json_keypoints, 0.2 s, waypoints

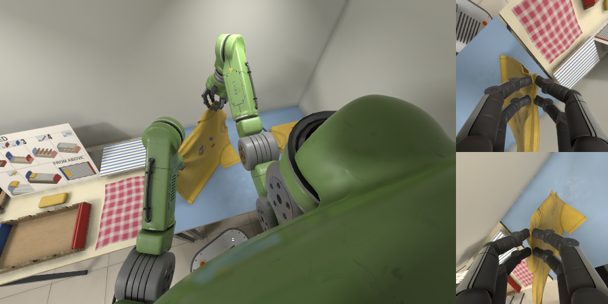R 572 -313 1104, 29 14 -95, -85 -42 -32, 0, tips 18 -9 145, 18 7 144, -18 8 144, -18 -8 145. L 430 -24 1056, 29 14 -95, 85 42 32, 1, tips 19 10 145, 18 -8 144, -18 -8 145, -18 9 145. Base. Head -36 58. Camera 89 -42 1596, 43 -31 -85, -59 -81 0
{"right": {"points": [536.9, -329.8, 1217.8, 580.0, -308.3, 1107.5, 563.0, -316.7, 1101.0], "thumb": [17.8, -9.2, 144.9], "index": [18.4, 6.8, 144.0], "middle": [-18.4, 7.6, 144.5], "ring": [-18.4, -8.0, 144.6]}, "left": {"points": [396.2, -40.9, 1170.1, 439.6, -19.7, 1059.7, 421.4, -28.8, 1052.9], "thumb": [19.5, 9.7, 145.4], "index": [18.4, -7.8, 144.4], "middle": [-18.4, -8.3, 144.6], "ring": [-18.4, 8.6, 144.9]}, "base": [0.0, 0.0, 0.000], "head": [-0.627, 1.010]}

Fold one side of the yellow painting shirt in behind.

{"right": {"points": [532.8, -328.9, 1236.5, 579.3, -308.2, 1127.4, 562.2, -315.8, 1120.4], "thumb": [18.5, 13.5, 132.0], "index": [18.4, -23.9, 124.2], "middle": [-18.4, -24.1, 124.5], "ring": [-18.4, 24.0, 123.6]}, "left": {"points": [403.4, -34.5, 1189.2, 450.5, -13.7, 1080.3, 433.4, -21.3, 1073.3], "thumb": [18.6, -13.7, 132.3], "index": [18.4, 24.6, 123.6], "middle": [-18.4, 23.2, 124.4], "ring": [-18.4, -24.1, 124.1]}, "base": [0.0, -0.1, 0.000]}
